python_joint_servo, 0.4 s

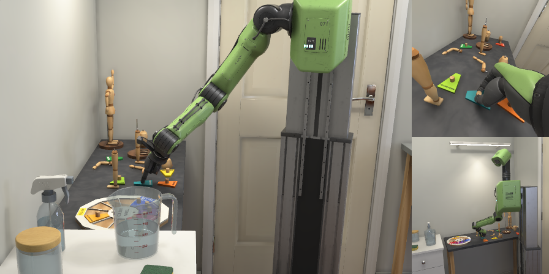R joints 0 34 69 -97 163, 277 -553 25, 12 -40 -91, -96 -29 0, 1, tips 15 37 124, 16 60 125, 7 44 67, -10 41 58. Torso joints 847. Base. Camera 1830 214 651, -91 -31 -26, -33 94 2
arm.servo_j([-0.008, 0.592, 1.198, -1.694, 2.840])
arm.gripper.move(0.001)
arm.move_thumb(0.015, 0.037, 0.124)
arm.move_index(0.016, 0.060, 0.125)
arm.move_middle(0.007, 0.044, 0.067)
arm.move_ring(-0.010, 0.041, 0.058)
torso.move(0.847)
base.move(0.000, 0.000, 0.000)

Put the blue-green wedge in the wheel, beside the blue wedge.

arm.servo_j([-0.054, 0.644, 1.382, -1.735, 2.701])
arm.gripper.move(0.000)
arm.move_thumb(0.016, 0.049, 0.120)
arm.move_index(0.018, 0.047, 0.121)
arm.move_middle(0.007, 0.044, 0.063)
arm.move_ring(-0.010, 0.041, 0.057)
